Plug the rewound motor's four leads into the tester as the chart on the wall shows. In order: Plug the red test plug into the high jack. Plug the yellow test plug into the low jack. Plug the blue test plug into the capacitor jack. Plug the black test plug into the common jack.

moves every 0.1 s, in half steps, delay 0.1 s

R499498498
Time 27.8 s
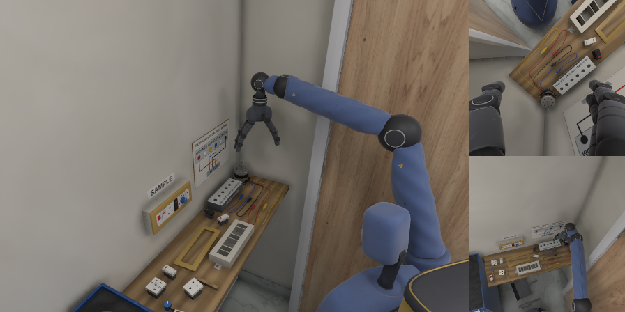C528 R527632526500600500404500473152t500408677i515590678m485590678e630587450

R499496496
R499488496e497492503
R499478498e497480503
R499468498e498470505
R499462496e498464505
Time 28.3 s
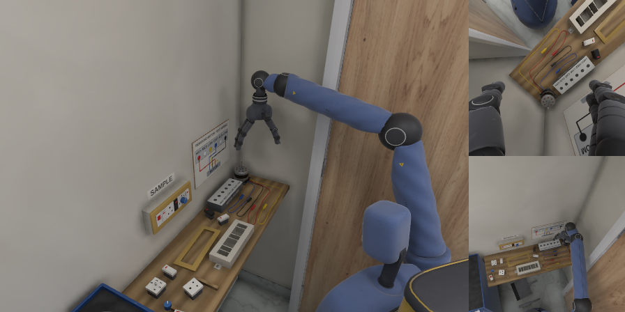C528 R527630526499600500404500473152t500408677i515590678m485590678e630585450

R499452496e498460505
R499446496e496462508
R499450498e496462508
R499454498e496462508
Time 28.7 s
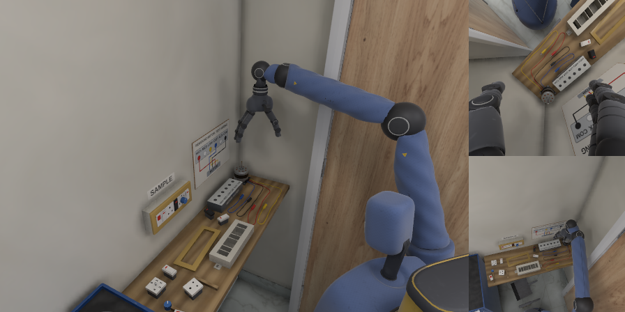C528 R527620526500600500404500473152t500408677i515590678m485590678e630577451

R497454499e496460506
R499454496e498460505
R499460496e498460505
R499458498e497460503
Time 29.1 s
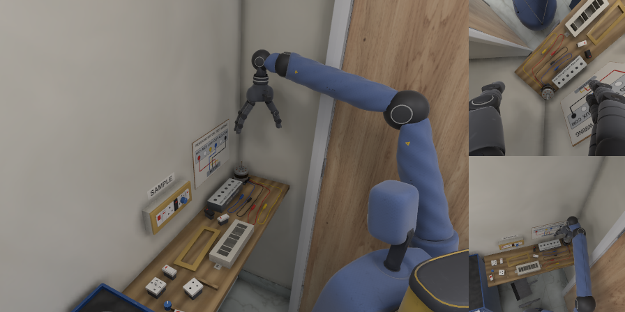C528 R527611526499600500404499473152t500408677i515590678m485590678e630568451

R499458498e497460503
R499456496e498462505
R499456496e498462505
R499456496e498462505
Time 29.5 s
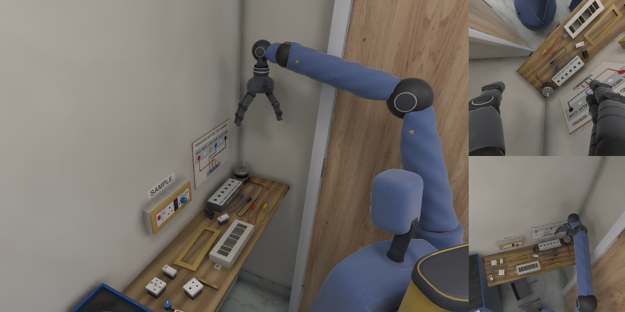C528 R527602526500600500404500473152t500408677i515590678m485590678e630559451

R499458496e498462505
R499460498e498462505
R499460498e498462505
R499458496e498462505
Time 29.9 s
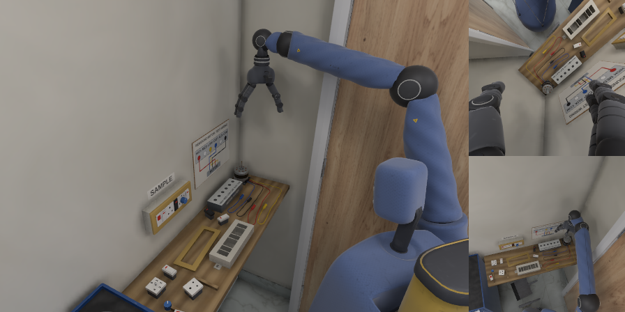C528 R527593526499600500404500473152t500408677i515590678m485590678e630550451

R499458496e498462505
R499456496e496462506
R499456496e496462506
R499460496e496462506
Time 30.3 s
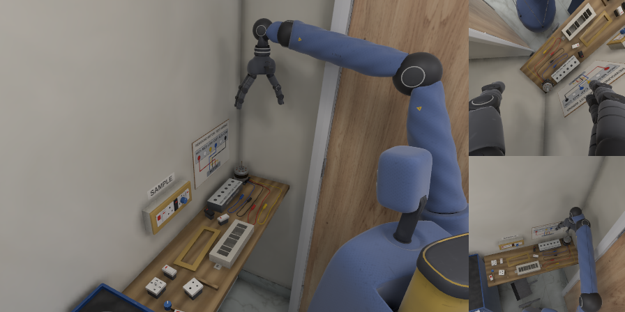C528 R527584526500600500404500473152t500408677i515590678m485590678e630541451

R499460498e496462506
R499460498e498462505
R499464496e497462503
R499472496e496464501
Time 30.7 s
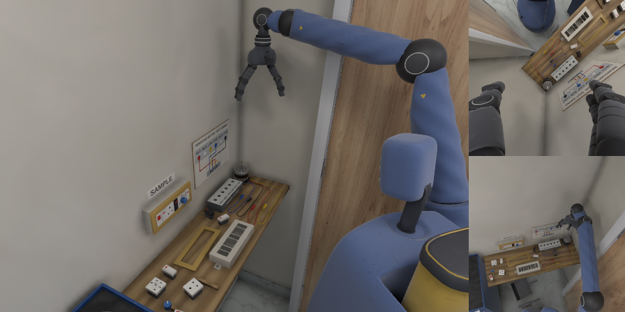C528 R527576526500600500404500473152t500408677i515590678m485590678e630533451

R497482497e497478503
Re496494506
R499498496
hold
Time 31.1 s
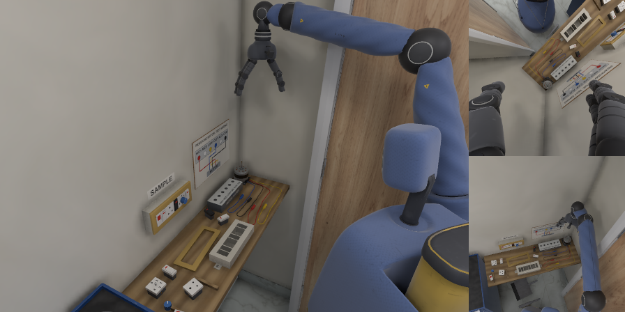C528 R527572526499600500404499473152t500408677i515590678m485590678e630527450

hold
hold
B498502500
B493506501
B487511502
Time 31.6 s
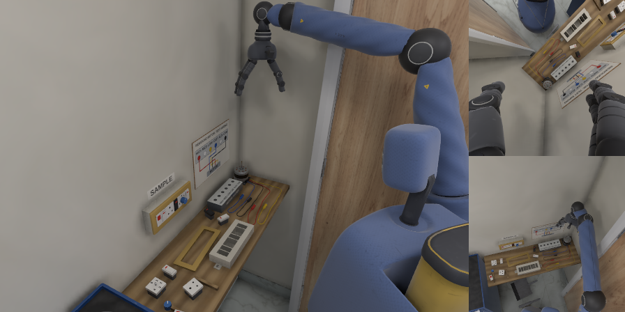C528 R527572526499600500404499473152t500408677i515590678m485590678e629527450

B481516504
B475521505
B469525505
B464530506
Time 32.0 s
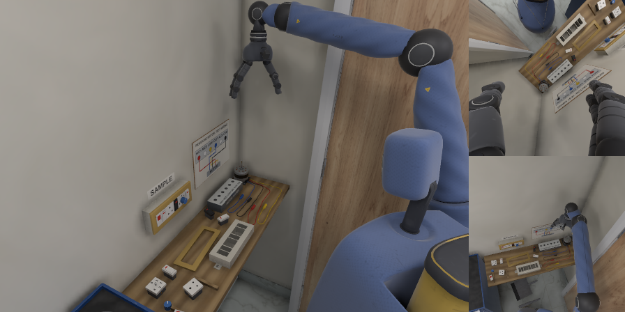C528 R521572516499600500404499472152t500408677i515590678m485590678e625527440

B460534507
B455537508
B451540509
B449543509
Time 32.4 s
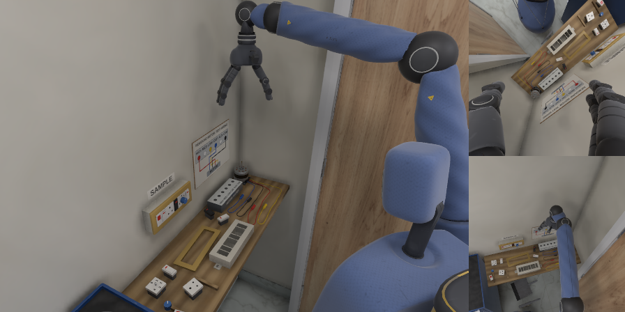C528 R509573494499600500404499470152t500408677i515590678m485590678e614527420

B446545509
B445545509
B444546510
B445546510
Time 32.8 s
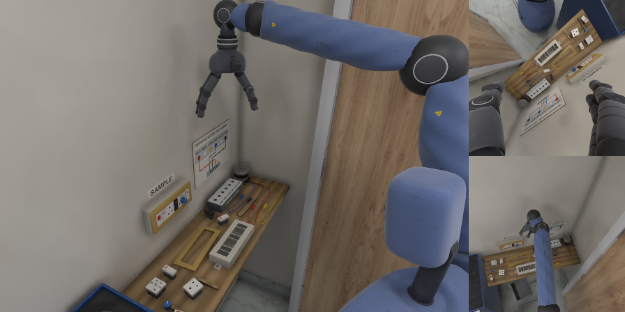C528 R494572463500600500405500468152t500408677i515590678m485590678e601527393

B446545509
B448543509
B450542509
B453539508
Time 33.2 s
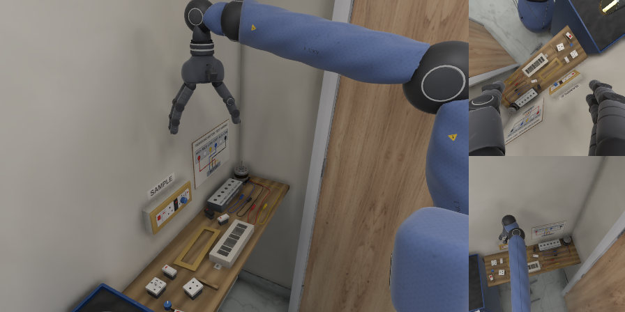C528 R479572432500600500406500465152t500408677i515590678m485590678e588527365

B455537508
B460533507
B466528506
B471524505
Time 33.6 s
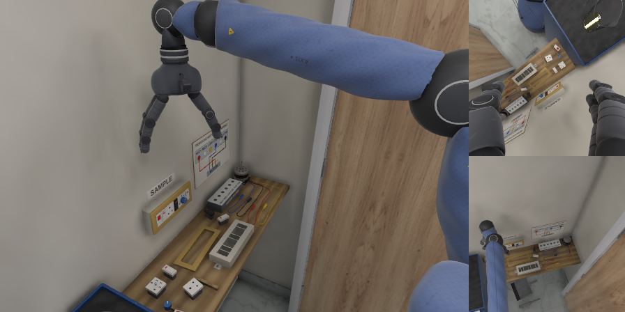C528 R467572406500600500407500463152t500408677i515590678m485590678e578527342

B477520504
B483515503
B488510502
hold
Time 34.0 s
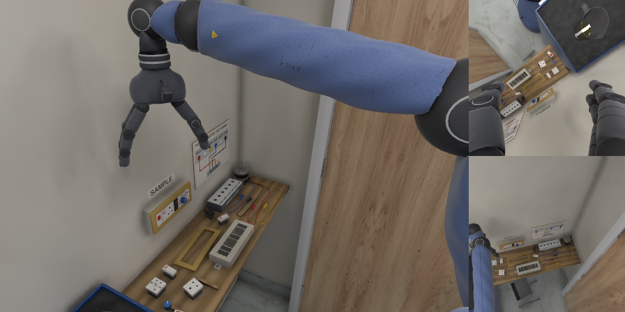C528 R461572392500600500408500462152t500408677i515590678m485590678e573527330

hold
hold
hold
hold
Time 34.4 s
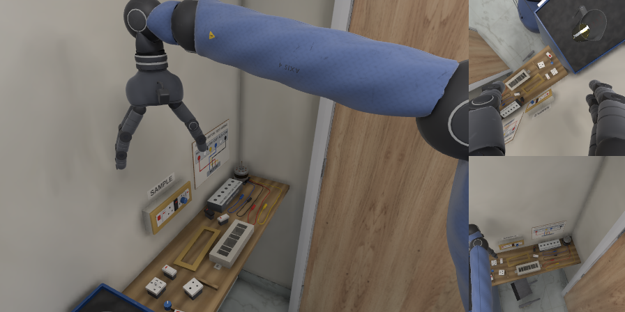C528 R461573391500600500408500462152t500408677i515590678m485590678e572527328

hold
hold
hold
hold
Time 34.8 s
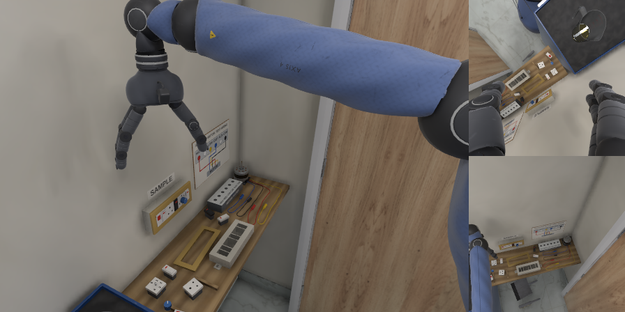C528 R461572390499600500408500462152t500408677i515590678m485590678e573527328

R499494496
R499484496e498490505
R499474496e497476503
R501466496e497466503
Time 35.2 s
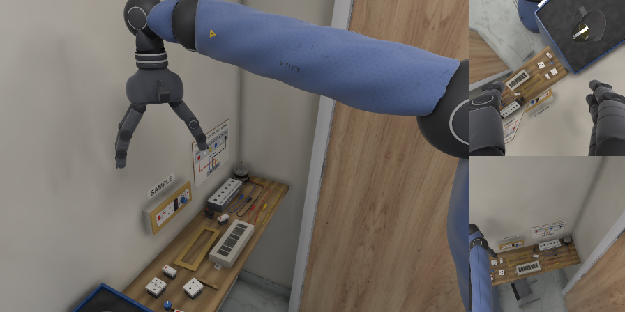C528 R461571390500600500408500462152t500408677i515590678m485590678e573526328

R501458496e496464506
R499448496e496462508
R499448496e495462508
R499454496e496462508
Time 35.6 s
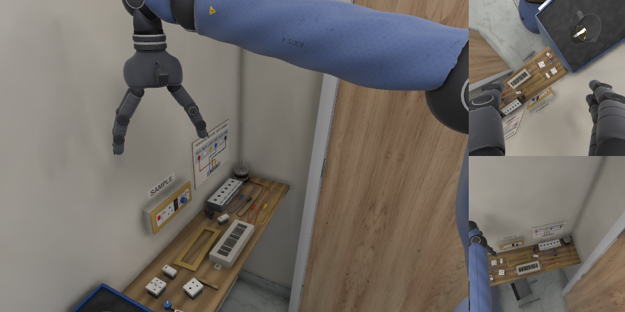C528 R461562390500600500408500462152t500408677i515590678m485590678e573518328

R499458496e496462506
R499458496e496462506
R499454496e496462506
R499458498e496462506
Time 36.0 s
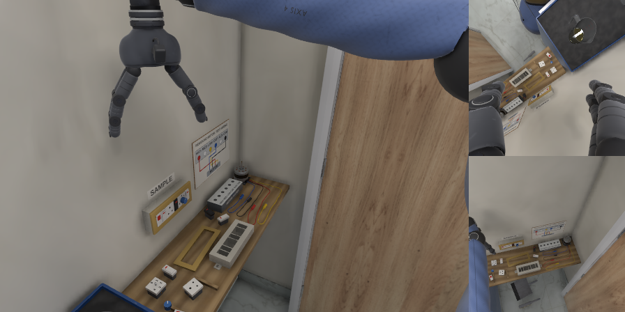C528 R461553390500600500408500462152t500408677i515590678m485590678e573509328

R499458498e496462506
R499458496e496460506
R499456496e497460503
R499454496e496460506
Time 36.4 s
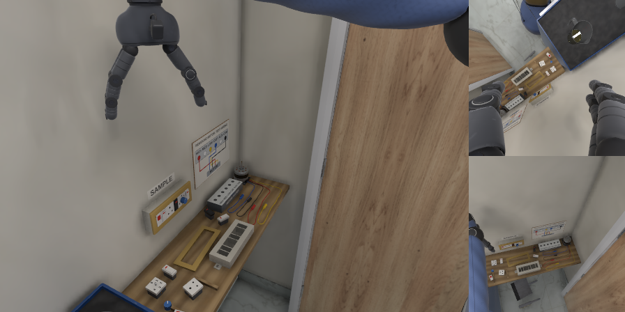C528 R461544390500600500408500462152t500408677i515590678m485590678e573500328

R499454496e496460506
R499454496e496460506
R499456496e498460505
R499456496e498460505
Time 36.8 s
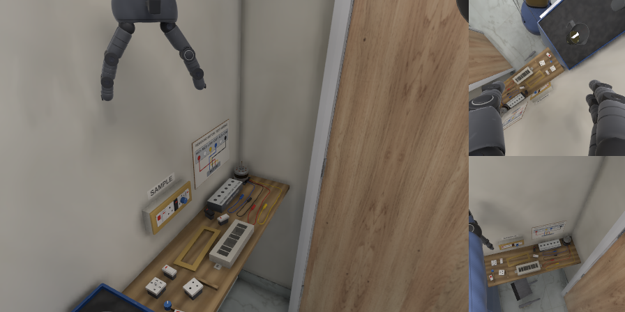C528 R461534390500600500408500462152t500408677i515590678m485590678e572491328

R501460496e498462505
R501456496e496462506
R499456496e496462506
R499458496e496462506
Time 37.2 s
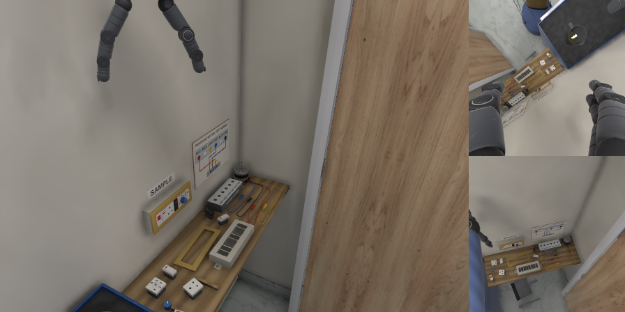C528 R461525390500600500408500462152t500408677i515590678m485590678e573482328

R499460496e496462506
R499460496e495460504
R499466496e497460503
R498476494e497470503
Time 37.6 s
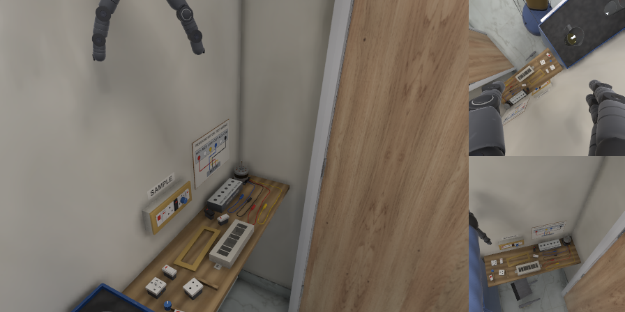C528 R461517391500600500408500462152t500408677i515590678m485590678e573473328

R499486496e497486503
Re496500506
hold
hold
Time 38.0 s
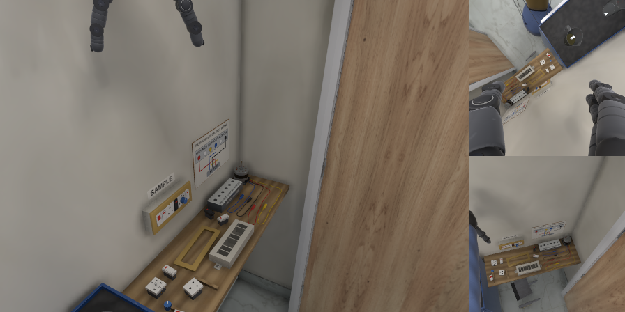C528 R461514390500600500408499462152t500408677i515590678m485590678e573469327

hold
hold
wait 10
R499500496
R499502496499500503500
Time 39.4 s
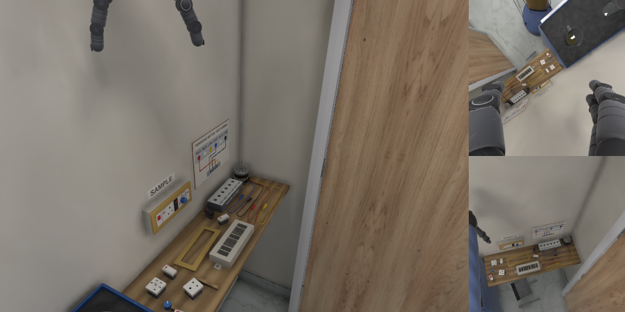C528 R461514391499600500408499462152t500408677i515590678m485590678e573469328

R499504498497498503500
R499506503495498504500
R497510503493498505500
R498512505492498507500
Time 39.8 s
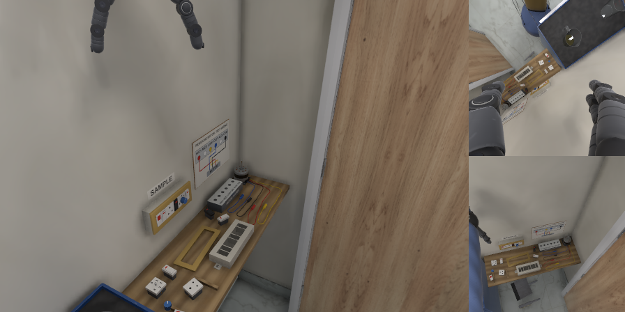C528 R461515391498600498408497461152t500408677i515590678m485590678e574469330

R498512505491496510500
R499514504489496510500
R499518504489496510500
R498520507488496513500
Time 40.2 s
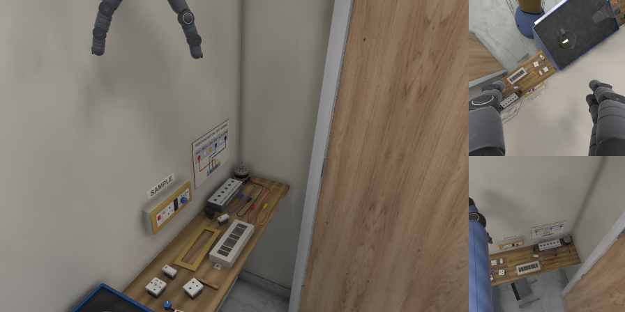C528 R461518393492599491409489459152t500408677i515590678m485590678e579470337

R498520507486496514500e535510549
R499520509486496514500
R499520509486496516500
R502522510487496517500
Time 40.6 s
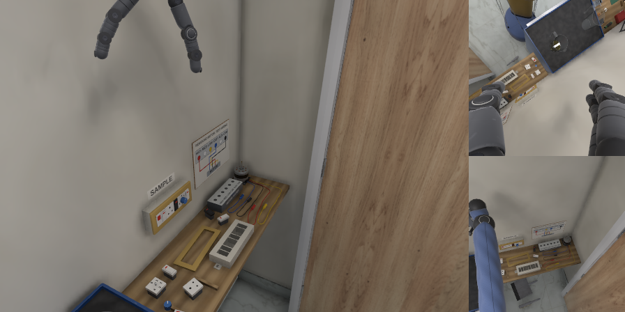C528 R460523395483597480412476458152t500408677i515590678m485590678e586471346

R502522510487498517500
R503520509487498517500
R504522511486498520500
R507522512486498520500e558532573
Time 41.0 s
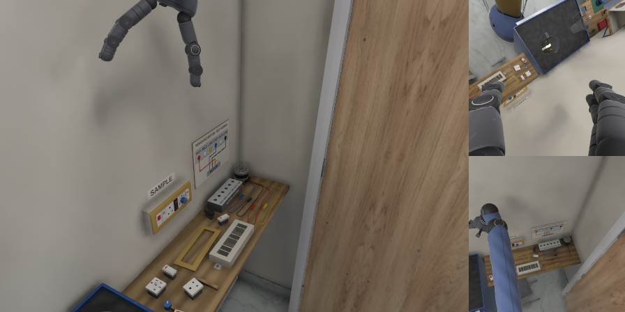C528 R461528398472591471417461459152t500408677i515590678m485590678e595475358

R509522514488498519500e561536574
R512520515490500519500e559540570
R514520514490500520500
R516518515490500520500
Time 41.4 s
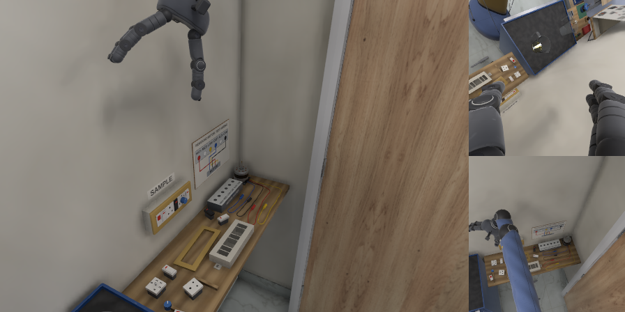C528 R462533401460583462424446463152t500408677i515590678m485590678e608482372

R519518517492502520500e564550564
R521520518492502520500e564556566
R526520518493502517500e565556562
R528518520495504517500e565556557
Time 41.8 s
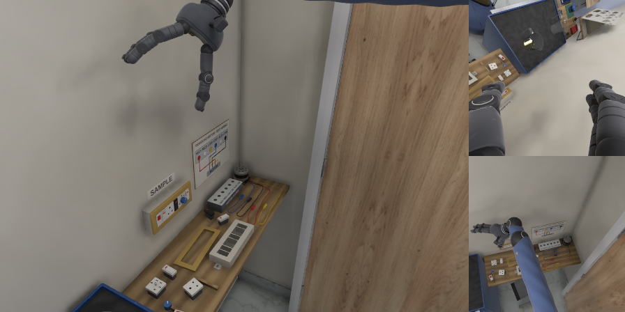C528 R466537406448574457433433467152t500408677i515590678m485590678e622491385

R528518520496504518500e568560552
R531518521498504518500e566562548
R535518521499506515500e567562544
R538520522501506515500e567562540
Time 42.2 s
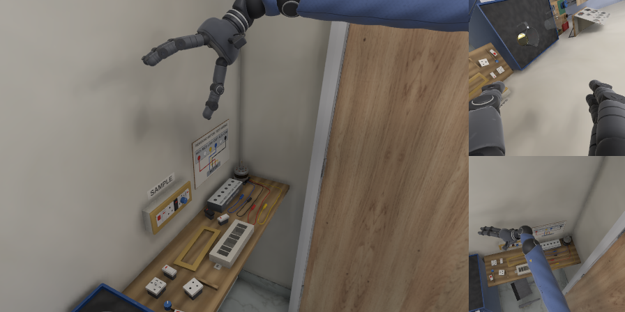C528 R473541411437565457442424471152t500408677i515590678m485590678e636503395

R538520522501506515500e566564536
R540520522502508512500e564564530
R540520522504508511500e563562526
R542520521504508511500e561560523
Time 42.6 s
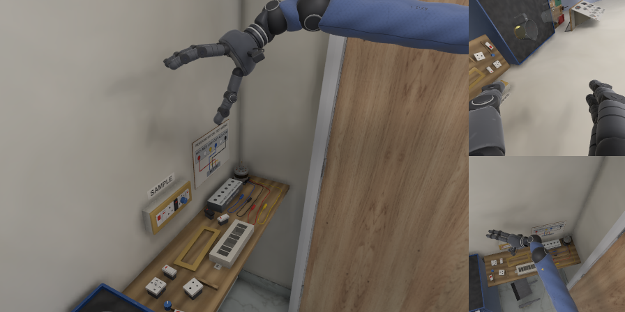C528 R481546417429558461448419473152t500408677i515590678m485590678e651516402

R544520522505508509500e560558519
R544520520505506507500e556558514
R543522519506506506500e553556511
R541520519506508506500e551552507
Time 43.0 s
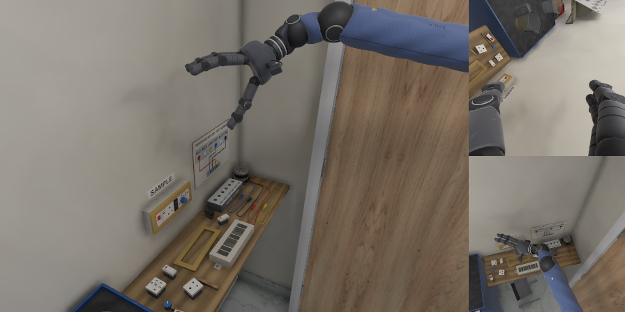C528 R491551423422554467453416473152t500408677i515590678m485590678e663528406

R540518517506508506500e551548505
R540518515506508504500e547546502
R536518512508506504500e543544501
R534516513507506502500e538538499
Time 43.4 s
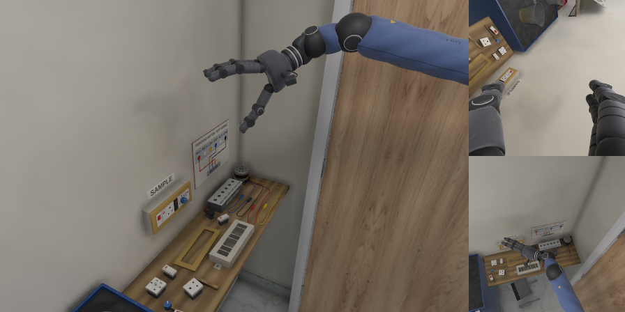C528 R500555428418551474455415472152t500408677i515590678m485590678e674538407

R532516512505506502500e535536498
R529514509505506502500e533534497
R529512509506504500500e531530497
R524510506504504501500e525526498
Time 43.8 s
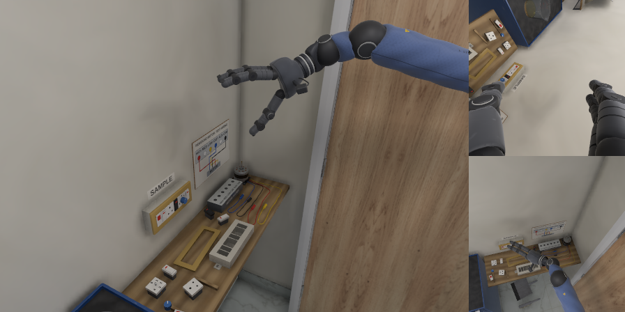C528 R507559431416550480456415470152t500408677i515590678m485590678e682545406

R517506505504504501500e522522496
R513506502
R511504500502502499500
R506502500
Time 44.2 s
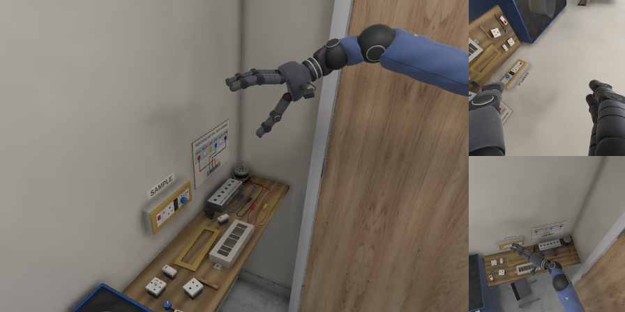C528 R512561433415551484456416469152t500408677i515590678m485590678e686549406

hold
hold
hold
hold
hold
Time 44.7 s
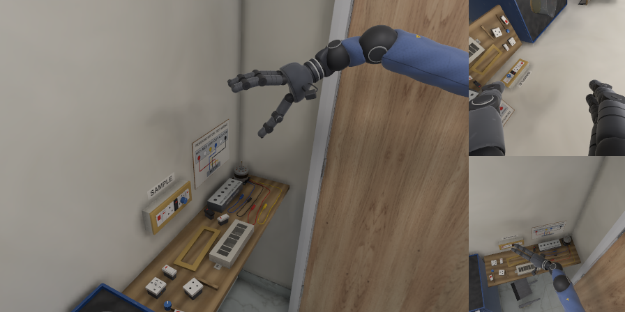C528 R513562434415551485455416469152t500408677i515590678m485590678e687549405

R497494492
hold
R497496492
hold
hold
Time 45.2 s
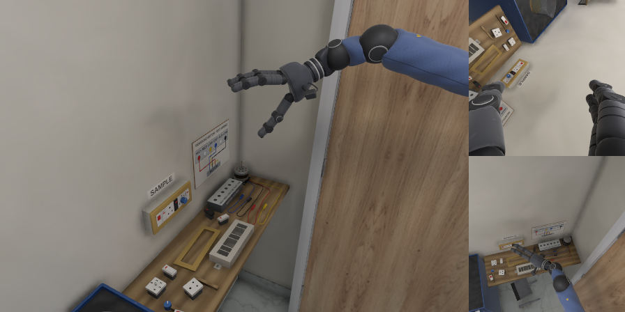C528 R513562433415551485455416469152t500408677i515590678m485590678e687549405

R499500498t500501500i500499500m500499500
R503514503502502499500t500509500i500491500m500491500
R508534510502506499500t500512500i500488500m500488500
R514558521501508497500t500511500i500489500m500489500
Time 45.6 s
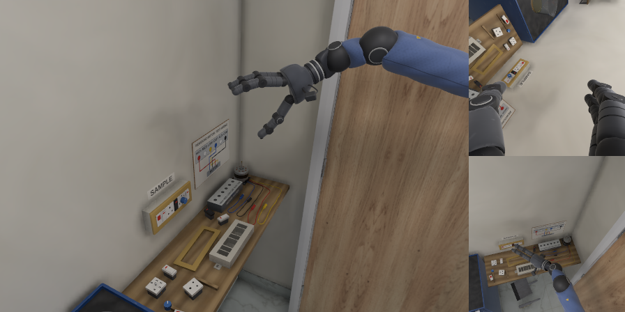C528 R513564434415551486455416469148t500414677i515584679m485584679e687550405

R519578529502510495500t500509499i500490499m500490499
R520590533504512492500t500507500i500489500m500489500e521530499
R519592536503514490500t500506500i500489500m500489500e516524498
R516590539503514490500t500506500i500488500m500488500e509520501
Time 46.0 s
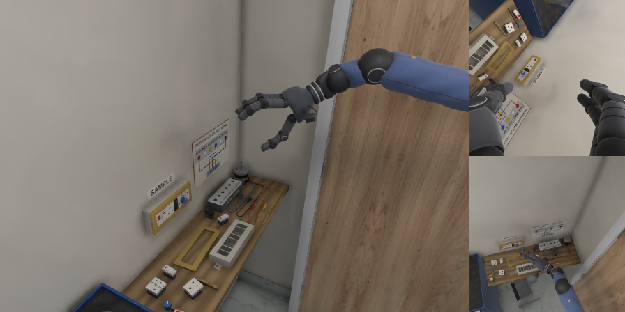C528 R518582441416554493449419471122t500426677i515570678m485570678e691556405

R515590541502516489500t500507500i500489500m500489500
R516590543504516488500t500507500i500489500m500489500
R514590546503516486500t500508500i500488500m500488500
R513588547503516484500t500508500i500488500m500488500e485508512
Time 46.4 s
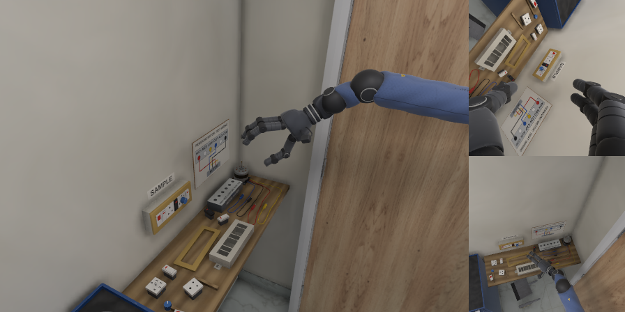C528 R521602452421561503440424476101t500433677i515557678m485557678e691560406

R511586547502516482500t500509499i500488495m500488495e479500514
R509586550504516482500t500509499i500488489m500488489e473502518
R506584553504518482500t500509500i500487483m500487483e466506523
R505584556501518480500t500510500i500489487m500489487e458504526
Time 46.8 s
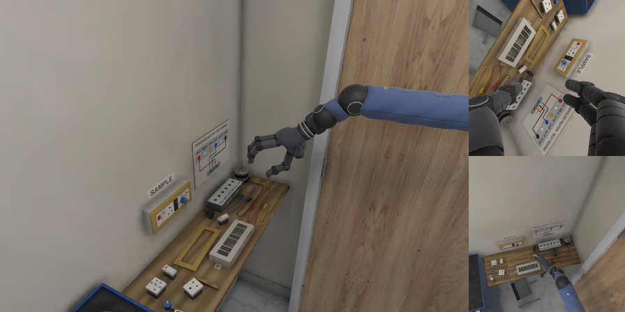C528 R524622463430570513429432482074t500444676i515540671m485540671e687561410

R504584554501520478500t500512492i500490492m500490492e448500527
R503584556500520477500t500512488i500490498m500490498e437498531
R500580559499522475500t500512484i500494499m500494499e427498535
R498578560497522474500t500512489i500495500m500495500e415492535
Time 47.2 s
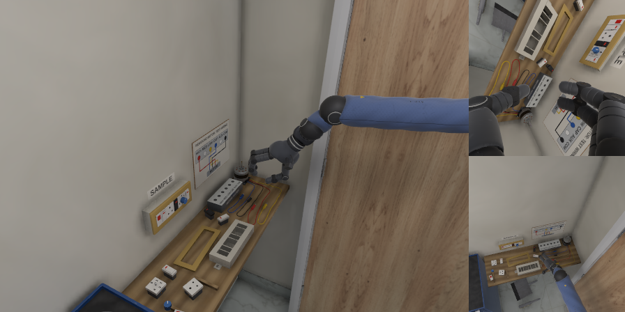C528 R526641476443580520418444493046t500459668i515528660m485528660e676561415

R496582561496524472500t500509494i500495500m500495500
R494576560494524472500t500507498
R493570558492524473500t500505500
R493566551488524472500t500505500e377502531
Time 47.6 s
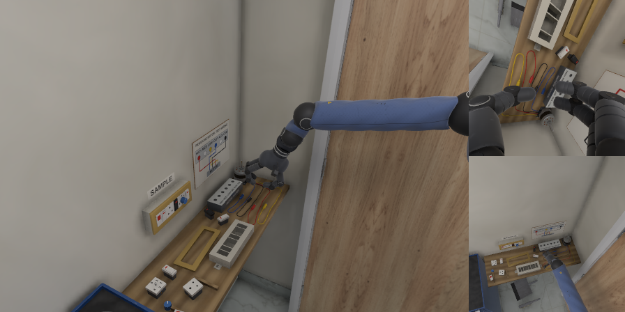C528 R526659490463590524409460510029t500470659i515522660m485522660e657560423

R492560548486524473500t500503499i500499499m500499499
R492552541484524474500t500507497i500495498m500495498
R493548532480524475500t500501499i500499499m500499499
R491540527479522478500t500505499i500496499m500496499
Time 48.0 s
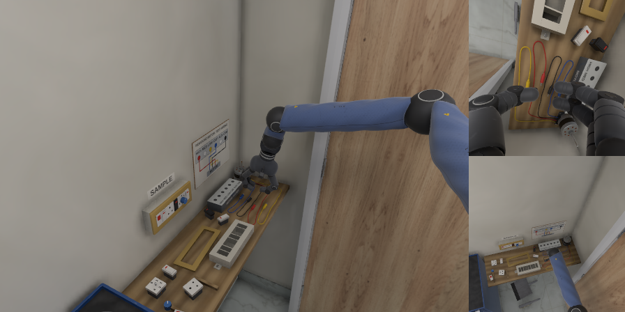C528 R525673500484597517407480529021t500476657i515520659m485520659e632562429

R491538522478520480500t500500502i500502501m500502501
R491538516482516485500
R493540511485512488500i500503501m500503501
R496534506
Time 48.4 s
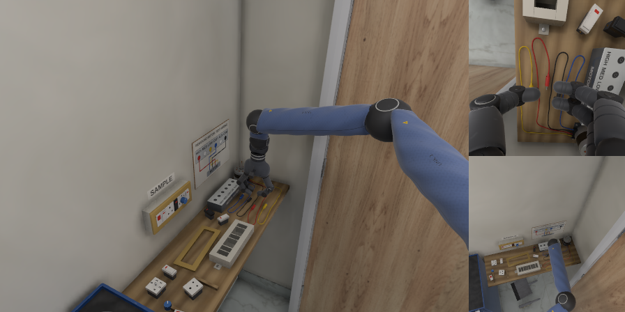C528 R524683505498600502410497543020t500477659i515520660m485520660e608569431

R497526499e471524502
R501518497e485514501
R501510496
R499504496
